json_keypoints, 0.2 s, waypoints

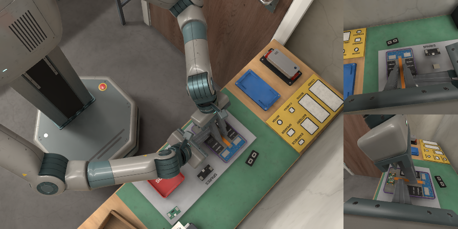R 573 282 30, 0 77 -64, 100 1 1, 0. L 614 307 39, 49 1 -87, 1 -100 0, 18. Base. Camera 693 -11 1179, -21 21 -96, 70 72 0
{"right": {"points": [573.9, 189.6, 106.5, 563.4, 281.6, 29.5, 583.4, 281.8, 29.7]}, "left": {"points": [555.4, 306.1, 143.9, 614.0, 287.6, 39.0, 613.5, 325.8, 39.0]}, "base": [0.0, 0.0, 0.000]}

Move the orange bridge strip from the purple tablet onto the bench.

{"right": {"points": [573.3, 189.1, 92.7, 562.1, 278.5, 12.8, 582.1, 278.7, 12.7]}, "left": {"points": [555.9, 306.6, 133.7, 614.3, 287.8, 28.8, 613.8, 326.0, 28.7]}, "base": [0.1, 0.0, 0.000]}
